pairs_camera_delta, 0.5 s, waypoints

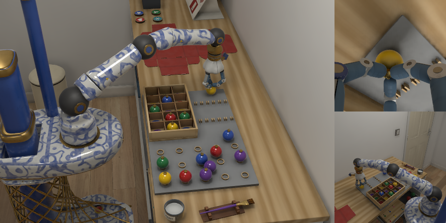R 202 -116 1951, -1 78 63, 33 60 -73, 8, tips 0 -14 133, 8 4 133, -11 6 133. Base. Camera 1191, 0 -78 -63

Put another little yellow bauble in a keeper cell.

position x=-14 y=-28 z=-42 rotation rx=+0.0 ry=+0.3 rz=-0.4 grip=-8 thumb thumb_x=+0 thumb_y=+6 thumb_z=-3 index index_x=-4 index_y=-2 index_z=-3 middle middle_x=+6 middle_y=-4 middle_z=-4 | base forward=+0 left=+0 turn_left=+0.0
